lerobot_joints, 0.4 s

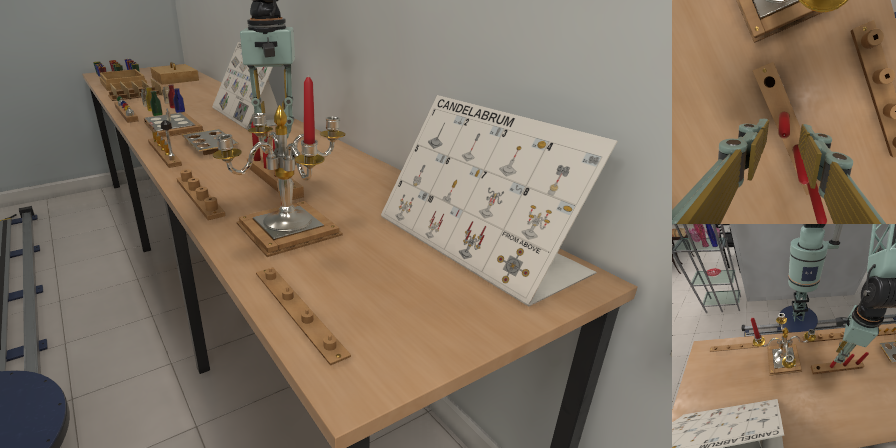R joints 3 53 90 0 37 117, 891 -41 160, 0 0 -100, -87 50 0, 44. Torso joints 220. Base. Camera 420 -1202 507, 43 78 -45, 87 -49 -2
{"j1.pos": 2.7, "j2.pos": 52.6, "j3.pos": 90.4, "j4.pos": -0.2, "j5.pos": 37.0, "j6.pos": 117.3, "grip.pos": 25, "t1.pos": 219.9, "forward.pos": 0.0, "left.pos": 0.0, "turn_left.pos": 0.0}

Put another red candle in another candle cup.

{"j1.pos": 2.7, "j2.pos": 57.4, "j3.pos": 90.3, "j4.pos": -0.2, "j5.pos": 32.1, "j6.pos": 117.3, "grip.pos": 25, "t1.pos": 219.8, "forward.pos": 0.0, "left.pos": 0.0, "turn_left.pos": 0.0}
